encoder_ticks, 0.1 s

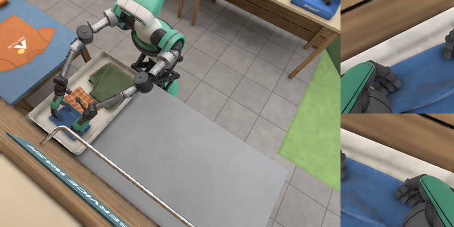R joints 99 14 -117 39 111 -26 26, 772 -90 25, 8 32 -94, 100 3 9, 61, tips 14 7 124, 21 83 126, 4 84 126, -13 83 121, -28 86 110. L joints 98 10 -111 41 93 -30 44, 763 46 25, 7 -31 -95, -100 -2 -6, 46, tips 16 -16 125, 21 -76 125, 4 -78 125, -12 -75 122, -28 -76 109. Torso joints 194. Base. Camera 749 725 1234, -34 -23 -91, -66 75 6
3177,2204,712,2495,3315,1752,2345,61,14,7,124,21,83,126,4,84,126,-13,83,121,-28,86,110,3162,2166,779,2514,3101,1701,2552,46,16,-16,125,21,-76,125,4,-78,125,-12,-75,122,-28,-76,109,194,0,0,2048

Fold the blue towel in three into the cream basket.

3144,2173,766,2412,3348,1722,2252,49,16,17,124,21,78,126,4,81,126,-13,77,121,-28,80,110,3153,2150,786,2482,3109,1692,2543,44,15,-17,125,21,-75,125,4,-76,125,-12,-71,122,-28,-73,109,194,0,0,2048
